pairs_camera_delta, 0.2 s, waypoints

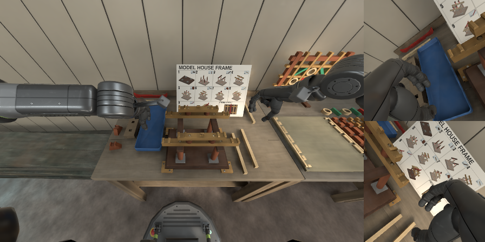R 291 -28 458, 0 66 75, -42 -68 60, 38, tips 15 20 125, 24 74 125, 6 73 126, -10 40 66, -21 39 59. L -142 6 480, -1 66 75, 12 75 -65, 33, tips 15 -23 125, 23 -71 126, 7 -71 126, -10 -40 66, -21 -39 59. Base. Head 0 45. Camera 1348, 0 -66 -75

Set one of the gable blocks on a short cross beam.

R: position x=+0 y=+0 z=+0 thumb thumb_x=+0 thumb_y=+0 thumb_z=+0 index index_x=+0 index_y=-1 index_z=+0 middle middle_x=+0 middle_y=-1 middle_z=+0 ring ring_x=+0 ring_y=+0 ring_z=+0 little little_x=+0 little_y=+0 little_z=+0 | L: position x=-49 y=+17 z=+29 rotation rx=+0.0 ry=-0.6 rz=-1.4 grip=+1 thumb thumb_x=+0 thumb_y=+0 thumb_z=+0 index index_x=+0 index_y=+0 index_z=+0 middle middle_x=+0 middle_y=+0 middle_z=+0 ring ring_x=+0 ring_y=+0 ring_z=+0 little little_x=+1 little_y=+0 little_z=+0 | base forward=+0 left=+0 turn_left=+0.0 | head pan=+0.0 tilt=-0.1
